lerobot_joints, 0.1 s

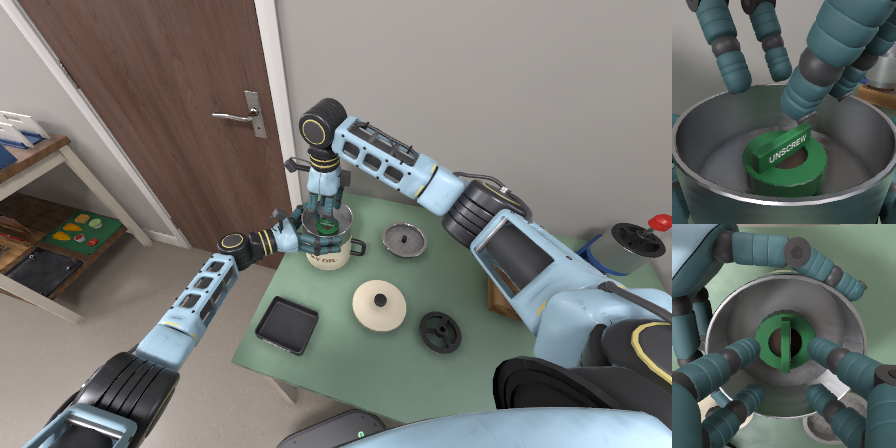R joints 65 25 -57 78 62 -105 79, 549 -148 176, 0 0 -100, 81 -59 0, 30, tips 19 -23 131, 19 23 131, -19 24 131, -19 -23 132. L joints 39 -1 -42 46 117 -52 -10, 550 -141 123, 13 -99 -9, -99 -13 1, 112, tips 19 71 127, 19 -70 128, -19 -70 128, -19 71 128. Torso joints 718. Base. Head -19 49. Camera 128 -26 635, 62 -21 -76, -32 -95 0
{"right_j1.pos": 65.0, "right_j2.pos": 24.9, "right_j3.pos": -56.7, "right_j4.pos": 78.2, "right_j5.pos": 62.1, "right_j6.pos": -105.2, "right_j7.pos": 78.7, "right_grip.pos": 27, "right_thumb_x.pos": 18.6, "right_thumb_y.pos": -23.0, "right_thumb_z.pos": 131.0, "right_index_x.pos": 18.6, "right_index_y.pos": 23.0, "right_index_z.pos": 131.0, "right_middle_x.pos": -18.6, "right_middle_y.pos": 23.7, "right_middle_z.pos": 131.2, "right_ring_x.pos": -18.6, "right_ring_y.pos": -22.5, "right_ring_z.pos": 131.5, "left_j1.pos": 39.2, "left_j2.pos": -0.8, "left_j3.pos": -41.9, "left_j4.pos": 46.1, "left_j5.pos": 117.5, "left_j6.pos": -52.4, "left_j7.pos": -10.3, "left_grip.pos": 100, "left_thumb_x.pos": 18.6, "left_thumb_y.pos": 71.4, "left_thumb_z.pos": 126.9, "left_index_x.pos": 18.6, "left_index_y.pos": -70.5, "left_index_z.pos": 128.0, "left_middle_x.pos": -18.6, "left_middle_y.pos": -69.9, "left_middle_z.pos": 128.4, "left_ring_x.pos": -18.6, "left_ring_y.pos": 70.8, "left_ring_z.pos": 127.7, "t1.pos": 718.2, "forward.pos": 0.0, "left.pos": 0.0, "turn_left.pos": 0.0, "pan.pos": -18.9, "tilt.pos": 49.2}

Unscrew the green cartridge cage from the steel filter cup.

{"right_j1.pos": 63.9, "right_j2.pos": 24.7, "right_j3.pos": -57.2, "right_j4.pos": 77.1, "right_j5.pos": 61.3, "right_j6.pos": -103.5, "right_j7.pos": 78.0, "right_grip.pos": 20, "right_thumb_x.pos": 18.6, "right_thumb_y.pos": -18.0, "right_thumb_z.pos": 131.0, "right_index_x.pos": 18.6, "right_index_y.pos": 18.0, "right_index_z.pos": 131.0, "right_middle_x.pos": -18.6, "right_middle_y.pos": 18.7, "right_middle_z.pos": 131.2, "right_ring_x.pos": -18.6, "right_ring_y.pos": -16.5, "right_ring_z.pos": 131.5, "left_j1.pos": 39.2, "left_j2.pos": -0.8, "left_j3.pos": -41.9, "left_j4.pos": 46.0, "left_j5.pos": 117.5, "left_j6.pos": -52.4, "left_j7.pos": -10.2, "left_grip.pos": 99, "left_thumb_x.pos": 18.6, "left_thumb_y.pos": 52.1, "left_thumb_z.pos": 133.1, "left_index_x.pos": 18.6, "left_index_y.pos": -38.3, "left_index_z.pos": 135.3, "left_middle_x.pos": -18.6, "left_middle_y.pos": -37.7, "left_middle_z.pos": 135.3, "left_ring_x.pos": -18.6, "left_ring_y.pos": 40.4, "left_ring_z.pos": 135.0, "t1.pos": 718.1, "forward.pos": 0.0, "left.pos": 0.1, "turn_left.pos": 0.0, "pan.pos": -18.9, "tilt.pos": 49.2}
